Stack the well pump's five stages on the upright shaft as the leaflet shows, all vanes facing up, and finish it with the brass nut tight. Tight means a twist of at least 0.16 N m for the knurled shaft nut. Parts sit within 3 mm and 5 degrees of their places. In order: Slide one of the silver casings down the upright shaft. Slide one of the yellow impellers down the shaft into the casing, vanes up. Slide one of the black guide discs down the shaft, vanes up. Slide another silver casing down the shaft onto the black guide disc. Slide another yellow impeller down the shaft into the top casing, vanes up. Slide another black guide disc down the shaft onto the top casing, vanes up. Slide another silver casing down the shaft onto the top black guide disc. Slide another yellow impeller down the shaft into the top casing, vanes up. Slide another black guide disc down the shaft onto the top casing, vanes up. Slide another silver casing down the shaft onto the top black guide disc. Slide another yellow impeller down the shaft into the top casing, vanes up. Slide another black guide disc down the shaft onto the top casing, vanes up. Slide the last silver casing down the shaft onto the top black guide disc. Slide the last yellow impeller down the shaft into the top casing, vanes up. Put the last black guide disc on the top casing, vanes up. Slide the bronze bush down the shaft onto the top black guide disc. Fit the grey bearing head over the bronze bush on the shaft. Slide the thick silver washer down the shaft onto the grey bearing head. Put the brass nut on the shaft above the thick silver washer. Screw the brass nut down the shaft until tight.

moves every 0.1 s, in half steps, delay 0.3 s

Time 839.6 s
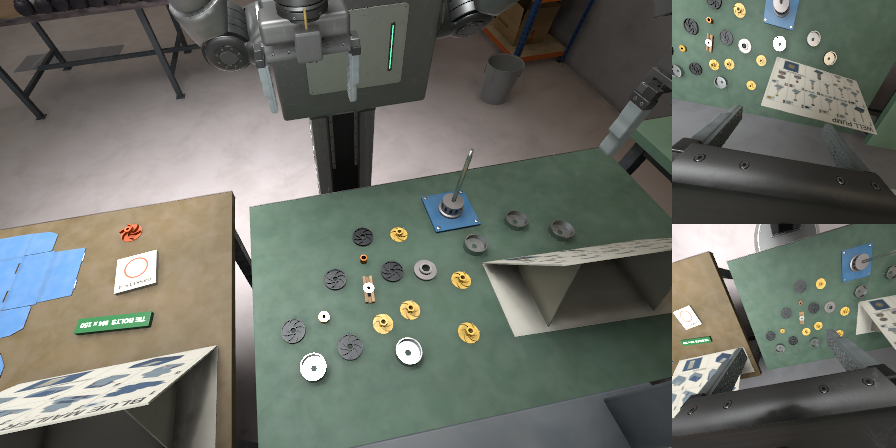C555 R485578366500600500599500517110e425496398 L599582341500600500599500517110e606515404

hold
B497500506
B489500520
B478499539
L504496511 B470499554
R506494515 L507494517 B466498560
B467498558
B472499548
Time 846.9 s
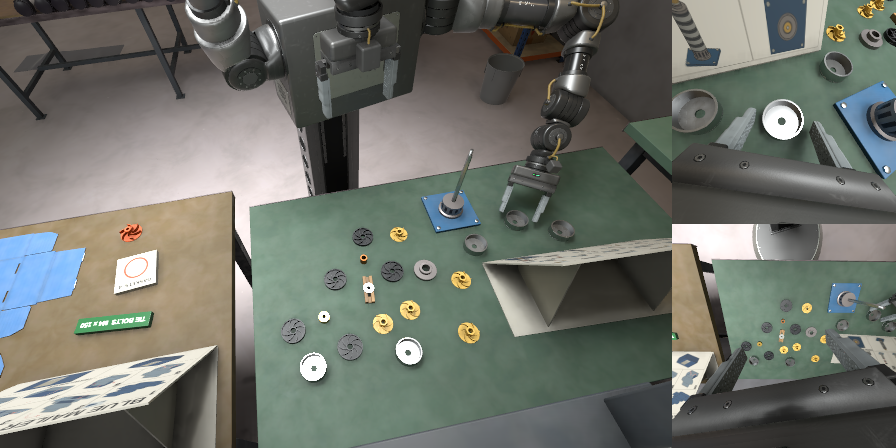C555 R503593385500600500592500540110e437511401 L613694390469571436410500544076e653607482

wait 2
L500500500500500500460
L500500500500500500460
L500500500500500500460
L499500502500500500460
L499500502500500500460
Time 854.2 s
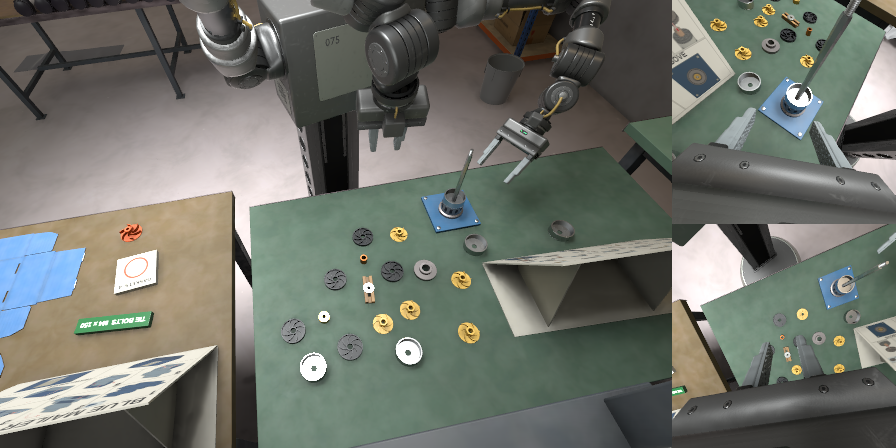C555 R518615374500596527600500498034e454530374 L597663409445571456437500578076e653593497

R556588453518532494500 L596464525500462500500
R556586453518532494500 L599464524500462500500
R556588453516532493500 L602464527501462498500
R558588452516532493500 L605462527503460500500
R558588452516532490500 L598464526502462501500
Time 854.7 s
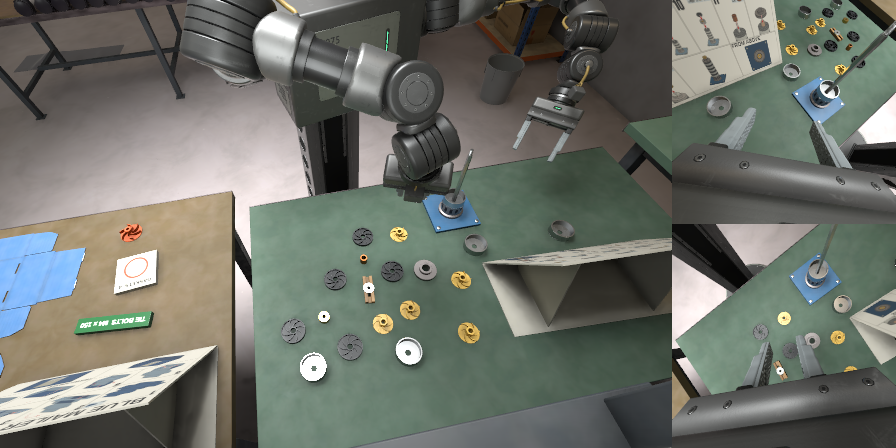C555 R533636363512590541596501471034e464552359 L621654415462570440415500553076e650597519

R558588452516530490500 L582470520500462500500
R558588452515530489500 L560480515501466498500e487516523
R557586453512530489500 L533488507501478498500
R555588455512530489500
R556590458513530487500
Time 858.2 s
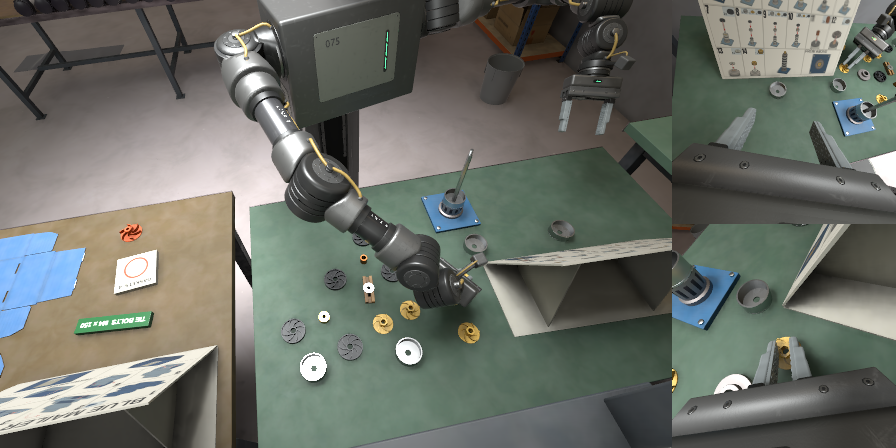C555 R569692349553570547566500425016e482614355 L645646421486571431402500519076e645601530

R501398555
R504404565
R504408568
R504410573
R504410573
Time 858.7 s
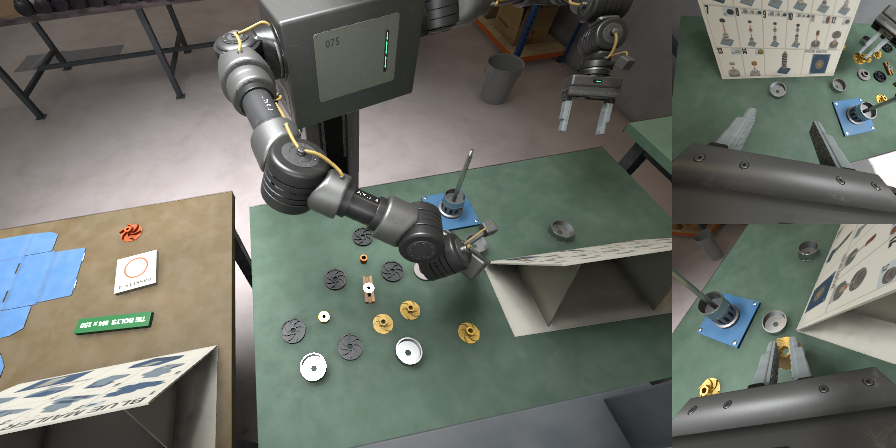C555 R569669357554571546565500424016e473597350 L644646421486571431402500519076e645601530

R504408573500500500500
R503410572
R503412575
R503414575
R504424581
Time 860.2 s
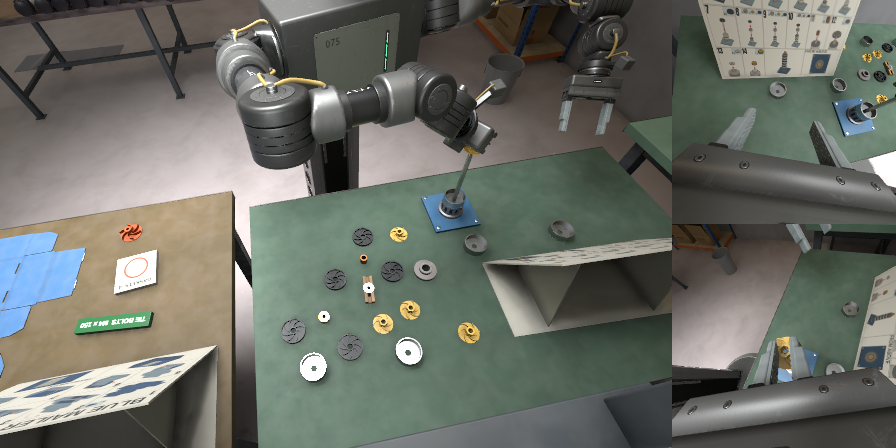C555 R572632402554571545564500423016e473577353 L644646421486571431402500519076e645601530

R502518507
R500522503
R498524499
R498522499
R500516500
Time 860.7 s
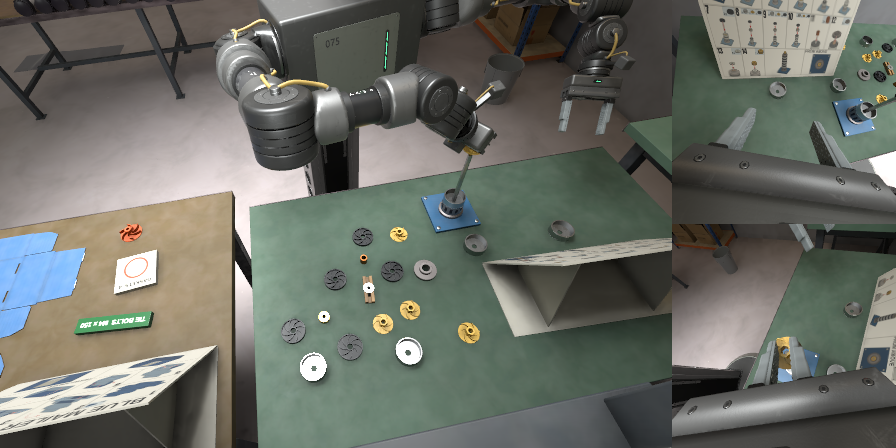C555 R572634403554571545565500424016e474579353 L645646421486571431402500519076e645601530

R500514500
R500510500
R500508500
hold
hold
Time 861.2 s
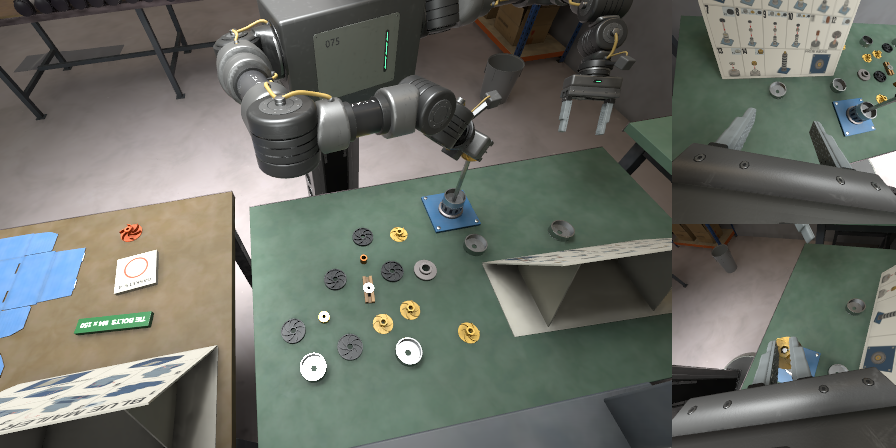C555 R572639403554571545565500424016e475582352 L644646421486571431402500519076e645601530

hold
R500518500
R500538500
R500562500
R500574500
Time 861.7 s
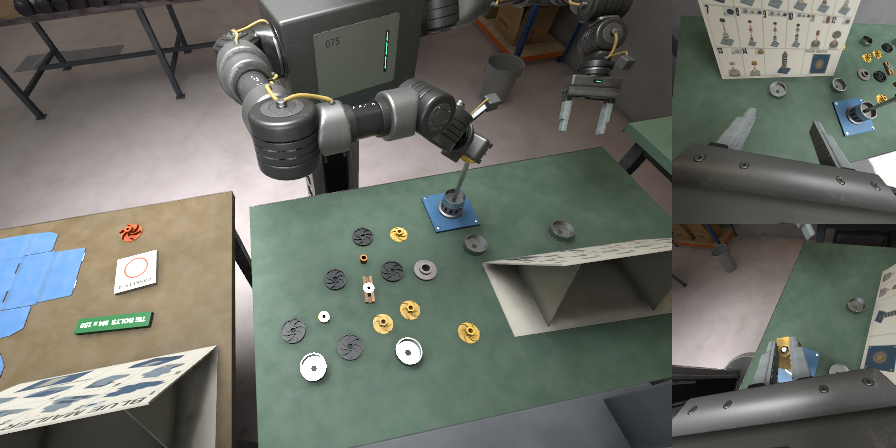C555 R572641403554571545565500424016e475583352 L644646421486571431402500519076e645601530

R500584500
R500588500
R500588500
R500588500
R500582500
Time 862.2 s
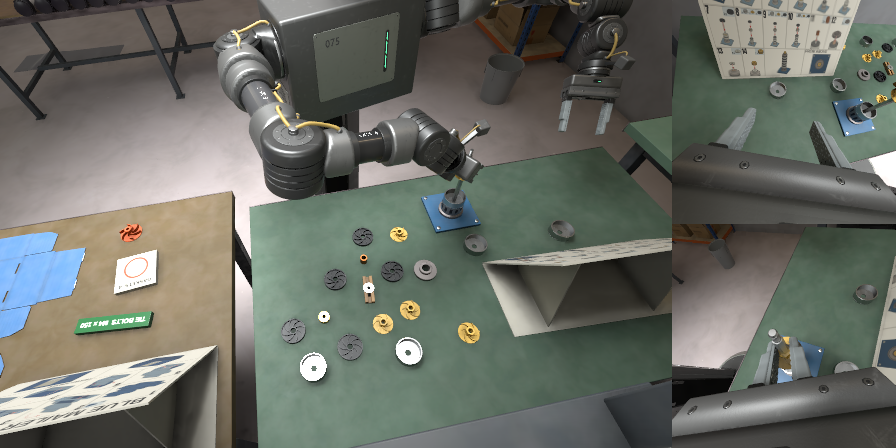C555 R572659403554571545565500424016e477596351 L644646421486571431402500519076e645601530

R500572500
R500554500
R500538500
R500520500
hold
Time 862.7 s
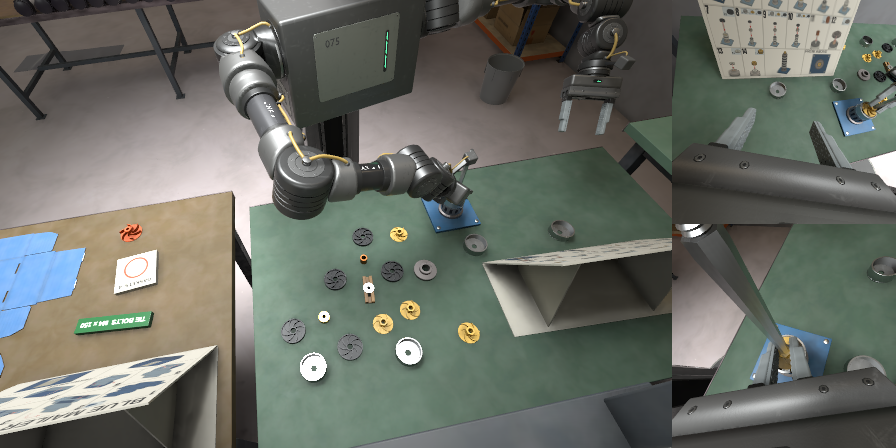C555 R572678403554571546565500424016e478610353 L644646421486571431402500519076e645601530

hold
R500500500500500500510
R500500500500500500507
hold
hold
R497496497
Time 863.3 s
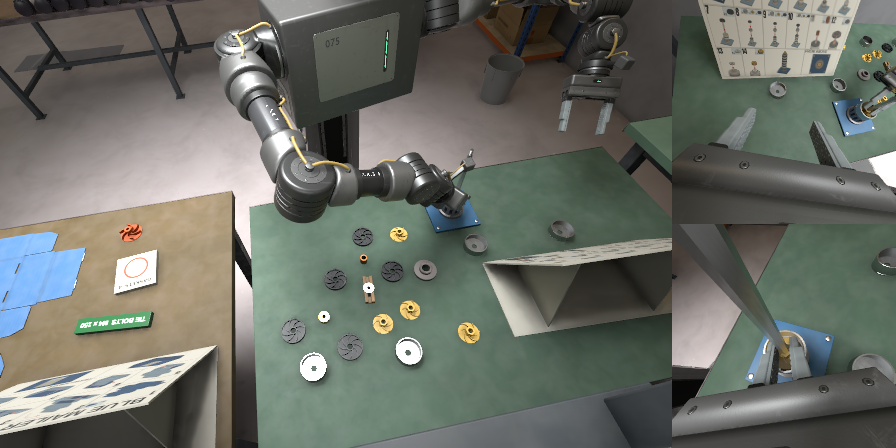C555 R572681403554571546565500424023e478611353 L644646421486571431402500519076e645601530

R488480490
R474462478
R456452462500496500500e454452478
R442452445500494500500
R432470431500492500500
R427490425502490501500
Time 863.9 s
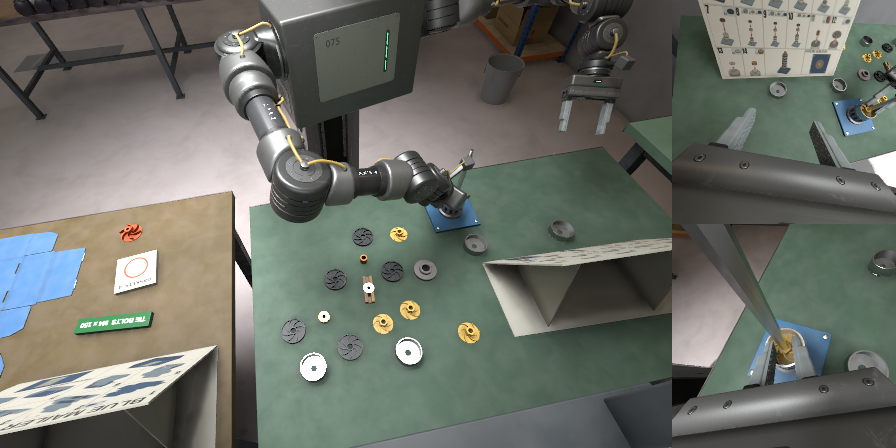C555 R569676400554571546565500424023e473606350 L645646421486571431402500519076e645601530

R425506421502490501500
R428512420500492500500
R427518422500492500500
R427518422500492500500
R427518422500492500500
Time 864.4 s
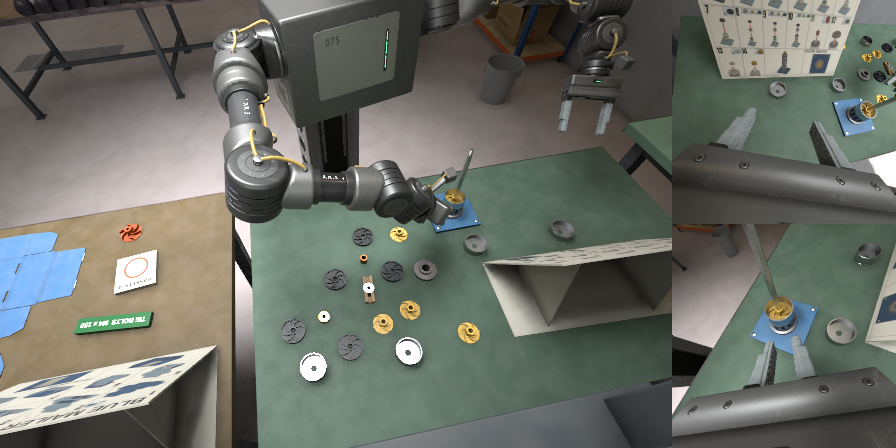C555 R552671383551571550570500429023e455600345 L644646421486571431402500519076e645601531

R428518420500492500500
R430518422500492500500
R430520422500494500500
R432526426500494500500
R438532434500492503500
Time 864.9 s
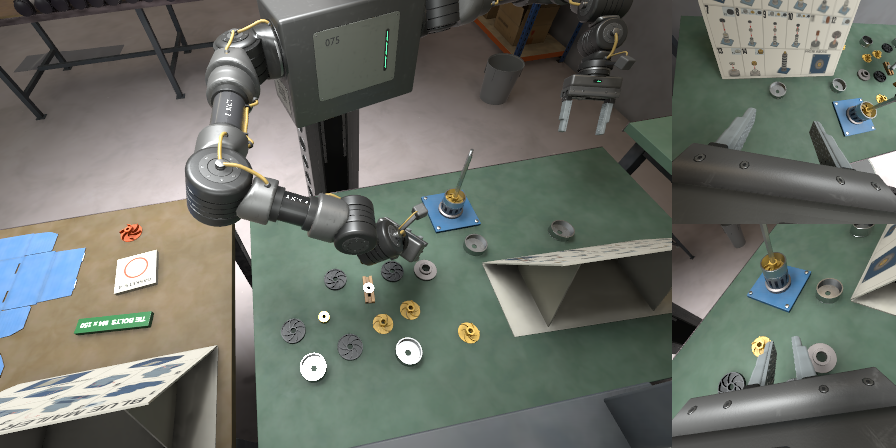C555 R534676363547570553575500433023e443599344 L644646421486571431402500519076e645601531

R459538456
R482540480499496502500
R496530499
hold
R500500500500500500500
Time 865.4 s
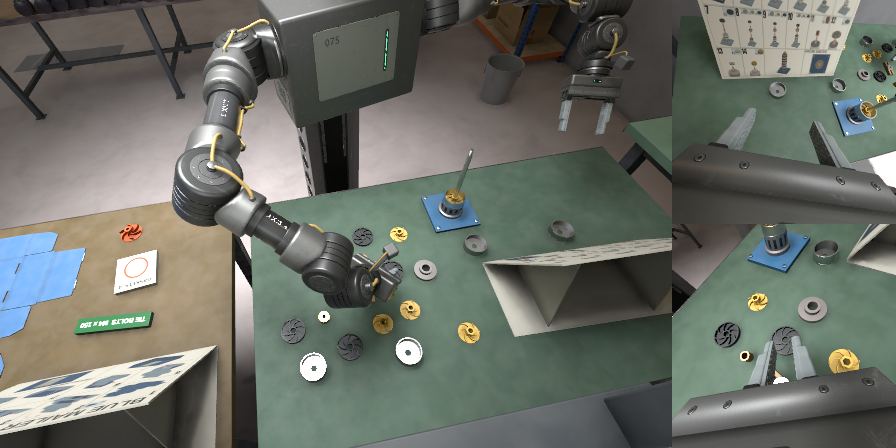C555 R520683348544571555578500437023e441601344 L644646421486571431402500519076e645601530

R500500500
R500500500
R503506505500500500540
R510514513500500500540
R515522520500500500540
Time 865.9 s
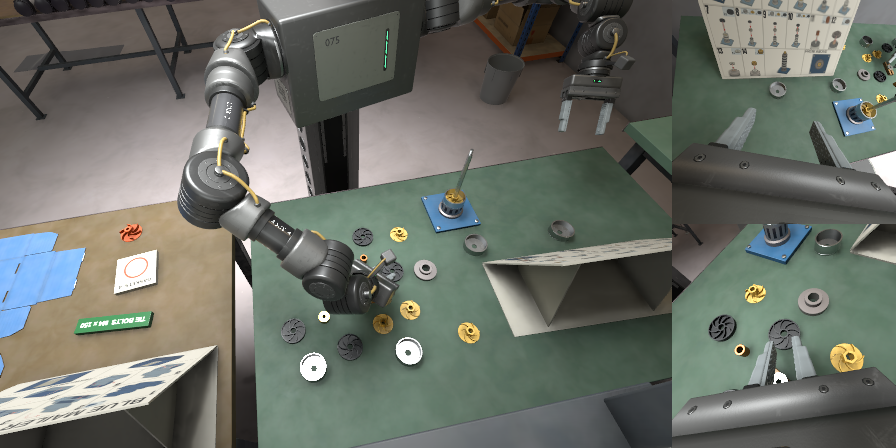C555 R519686348544571556578500438023e442602344 L644646421486571431402500519076e645601530

R516524521500500500540
R513524519500500500536
R510520516
R510516513
R508512512
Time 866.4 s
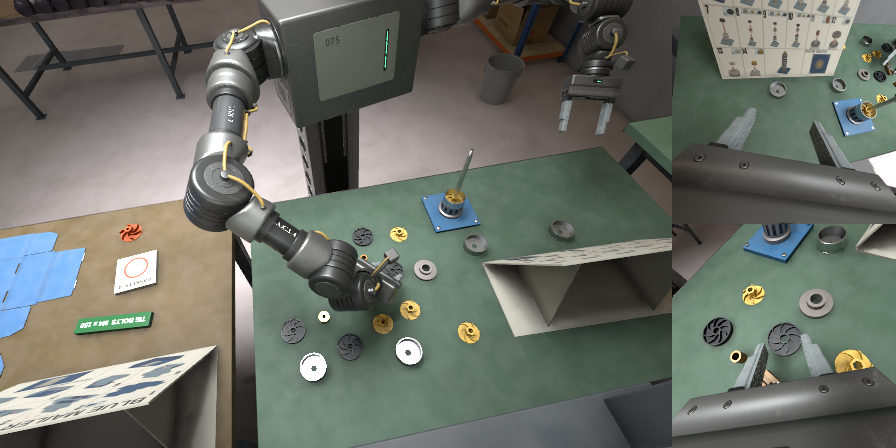C555 R522690351544571556579500438062e444606344 L644646421486571431402500519076e645601530

R507512511
R508514512
R508514512
R505508507
hold
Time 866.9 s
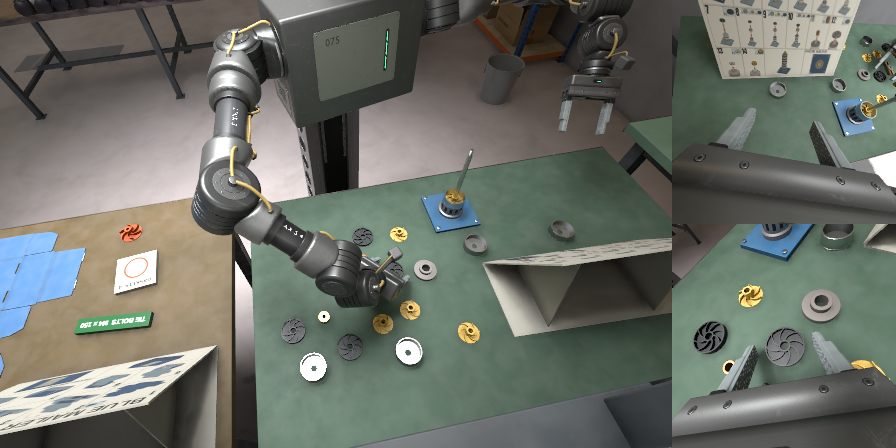C555 R525694354544571556579500438076e446608345 L644646421486571431402500519076e645601530

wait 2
R500500500500500500460
R500500500500500500460
R500500500500500500460
R500500500500500500460
R500500500500500500490
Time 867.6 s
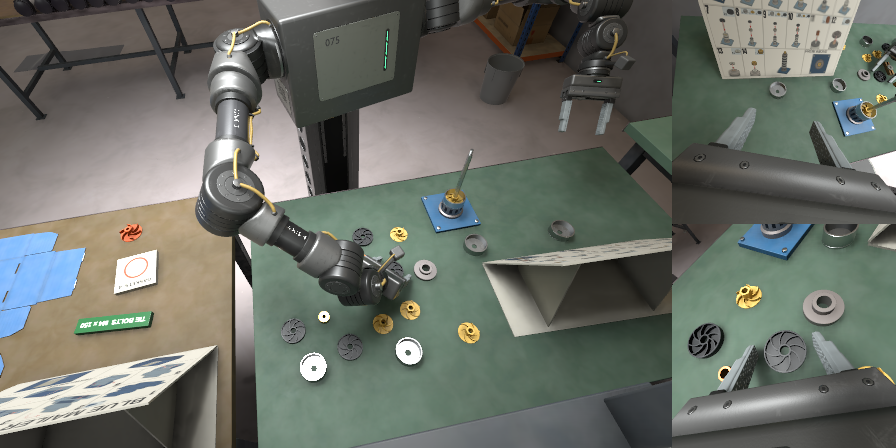C555 R526696356544571556578500438071e446609345 L644646421486571431402500519076e645601530

R500500500500500500490
R499486502500500500490
R500462503
R508434506500504500500
R519412518500506500500
R533404532500506500500
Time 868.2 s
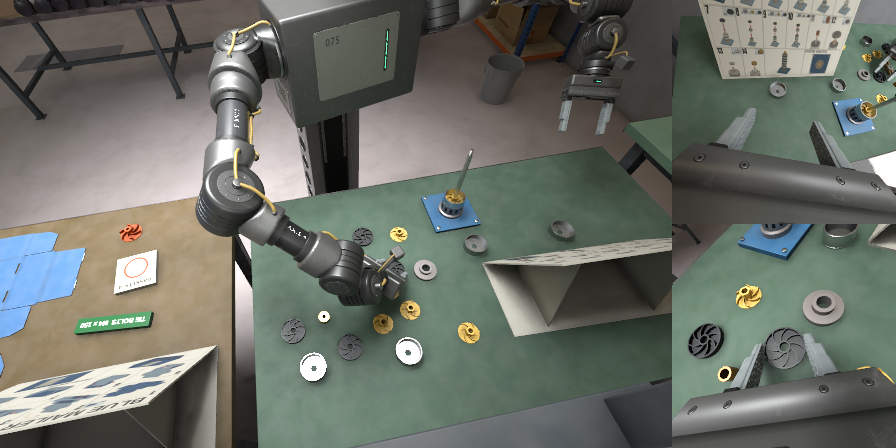C555 R526694356544571556578500438054e445607345 L644646421486571431402500519076e645601530

R543406543500506500500
R549414551501508498500
R555418556501508498500e513460500
R555420558501506498500
R558420558500506500500
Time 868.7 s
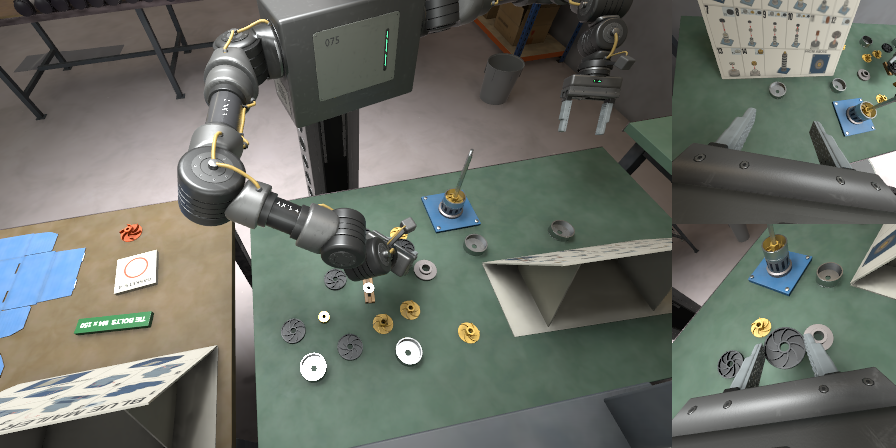C555 R532673362546571553575500434054e443596344 L644646421486571431402500519076e645601530

R557420557500508500500
R557422557500508500500
R555420558501506498500
R555422558500506500500
R558424558500506500500
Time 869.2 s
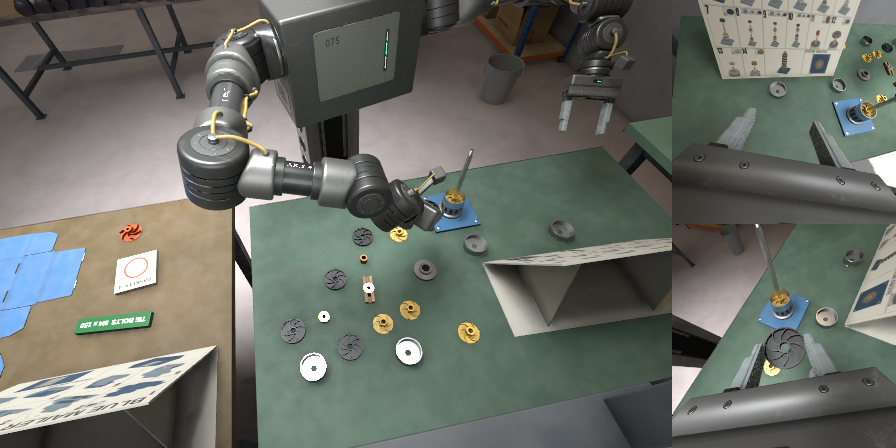C555 R547653377550571550571500429054e450587345 L645646421486571431402500519076e645601530

R560426559500506500500
R562440564501506498500
R565458566501506498500
R557486560501506498500
R541512541
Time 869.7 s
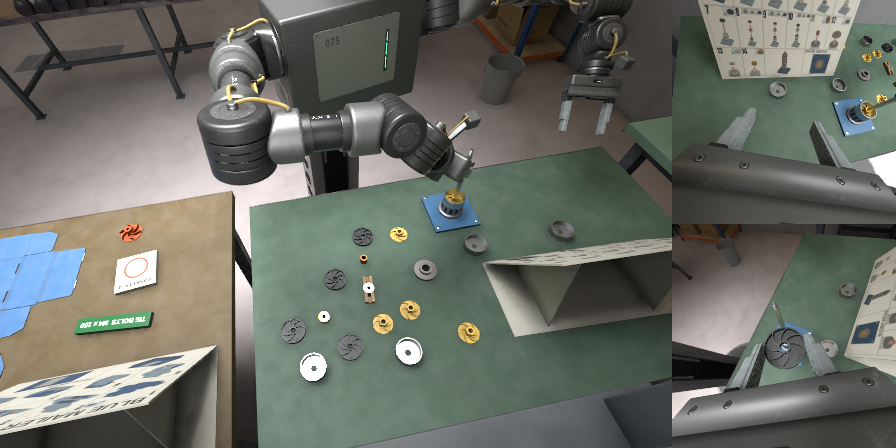C555 R561634392552571547567500426054e463577349 L644646421486571431402500519076e645601530

R521524522
R506518508
hold
hold
hold
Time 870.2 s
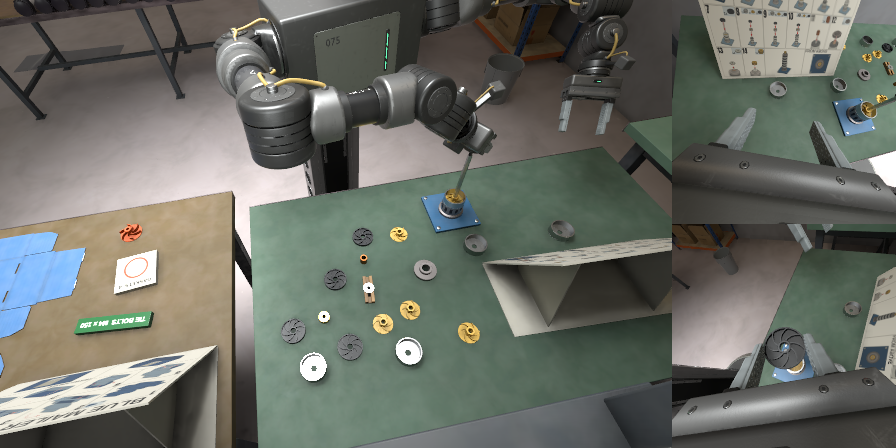C555 R572634402554570546564500423054e474578352 L645646421486571431402500519076e645601530

R497502500
R496508499
R496516499
R497522500
R500528500
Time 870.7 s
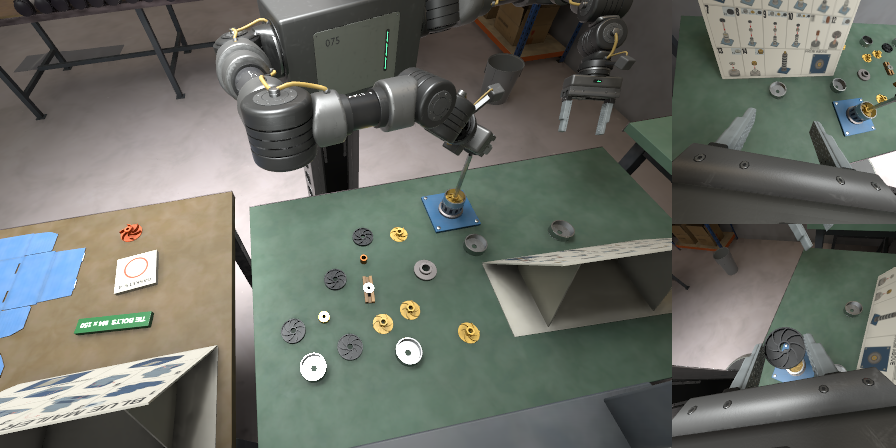C555 R572634403554570546564500423054e473579352 L645646421486571431402500519076e645601530

R500534500
R500542500
R497552500e506524499
R498570499e507538498
R500584500e508554496
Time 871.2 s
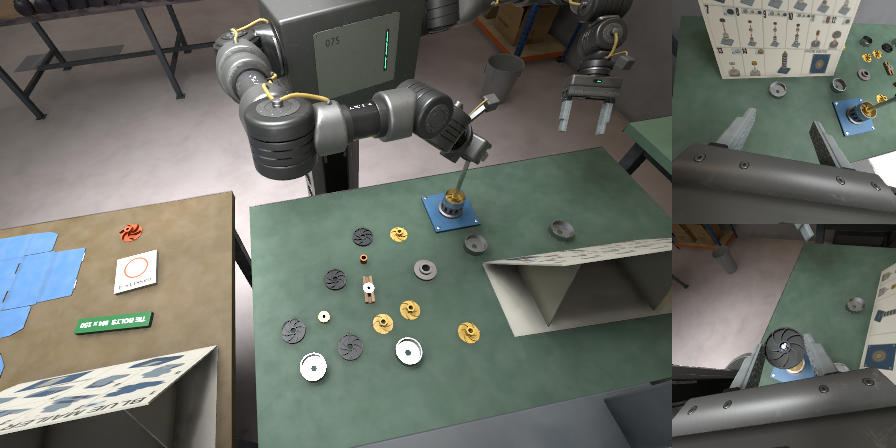C555 R571641402554570546564500423054e474584351 L645646421486571431402500519076e645601530

R500594500 Le497500500
R500596500
R497594500499502502500
R500582500
R499566502
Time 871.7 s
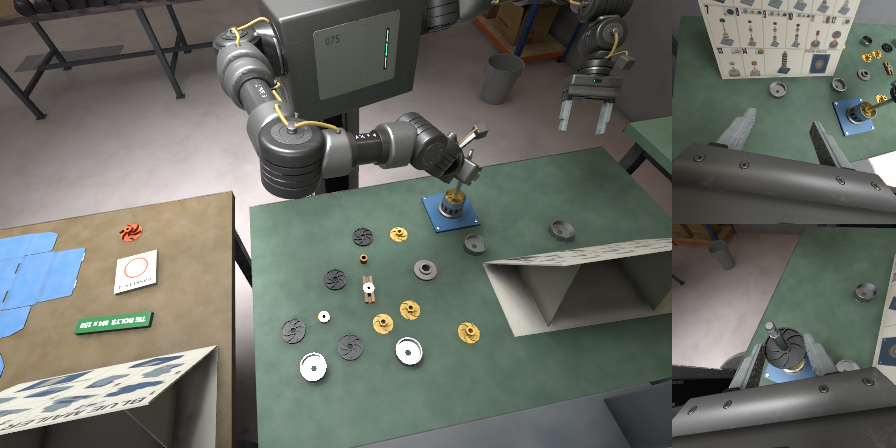C555 R571661402554570546564500424054e476598351 L644646421486571431402500519076e645601530

R498546499
R500524500
R500508500
hold
hold
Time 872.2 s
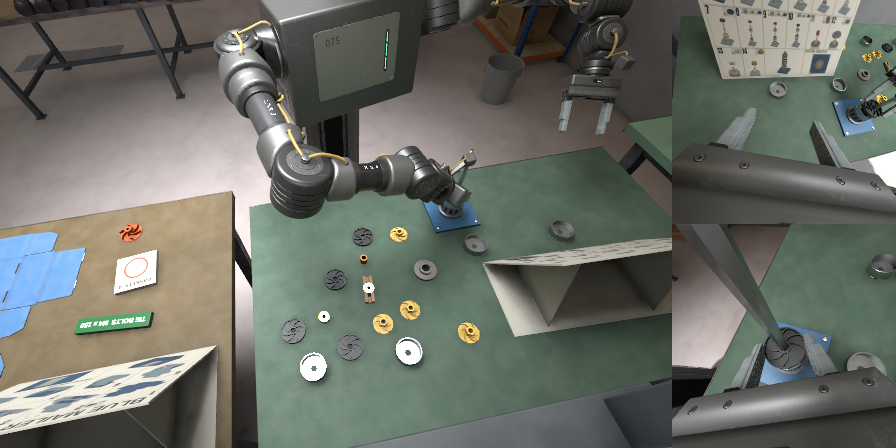C555 R571678402554571545564500423054e477608352 L644646421486571431402500519076e645601530

Re507486501
Re512472502
Re513460503
Re516454506
hold
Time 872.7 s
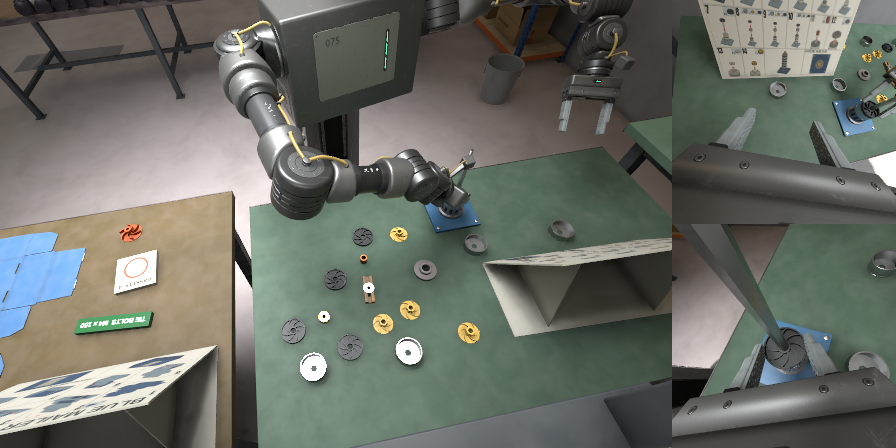C555 R571678403554571545564500423054e478605352 L644646421486571431402500519076e645601530

hold
hold
hold
R500500500500500500522
hold
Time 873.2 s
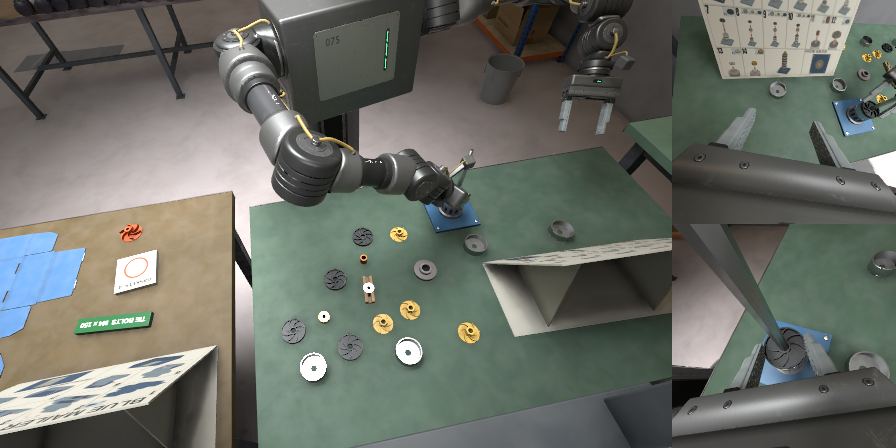C555 R571678403554571545564500423054e480600353 L644646421486571431402500519076e645601530

hold
hold
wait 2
R494492495500502500500 L499506494
R483472483500508500500 L498522480500502500500
R469452469500516500500 L498540462
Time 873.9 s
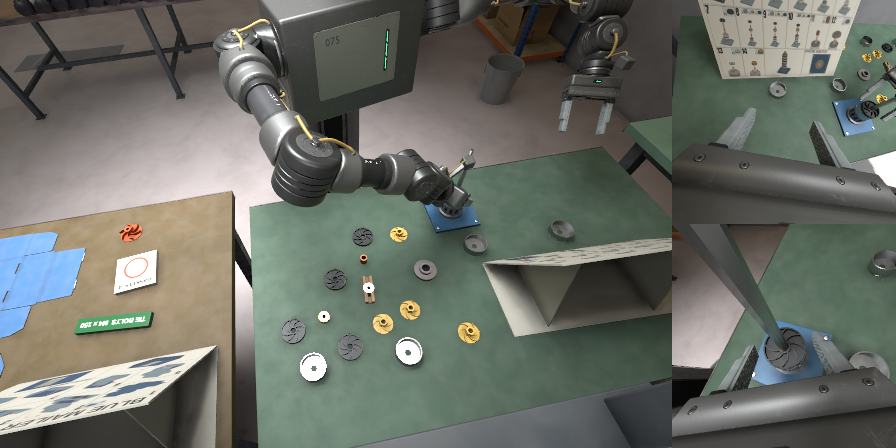C555 R571678403554571545564500423076e480600353 L644646421486571431402500519076e645601530

R458442453500526500500 L496556445498504499500
R450440441500534500500 L496568435
R446442430500538500500e413454477 L496574429500504500500
R441444421500540500500e410450483 L496578429
R439448416500538500500e411454489 L496578429498502499500
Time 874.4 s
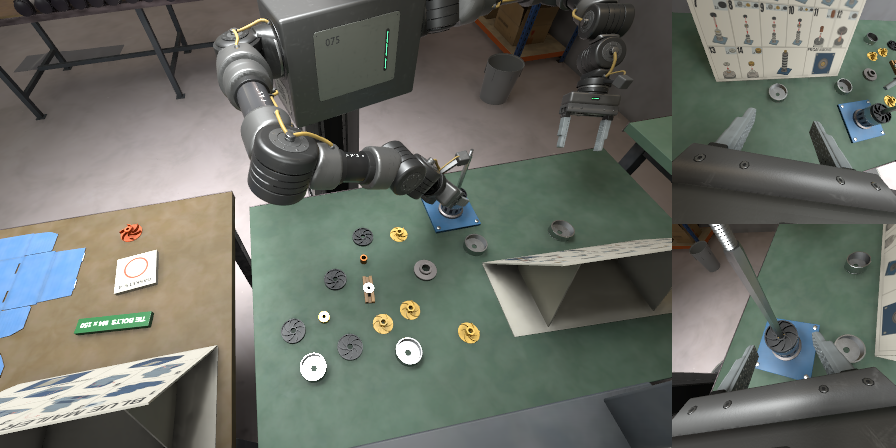C555 R563667394561571535550500413076e468592348 L644657411485571431402500521076e649598521

R436450414500538500500e405460492 L496578432498502499500
R432452413500538500500e406462498 L496576435
R429454413500536500500e407462504 L496572445500502500500
R428454415500536500500e410462509 L495560462
R425452418500536500500e409466513 L497542479
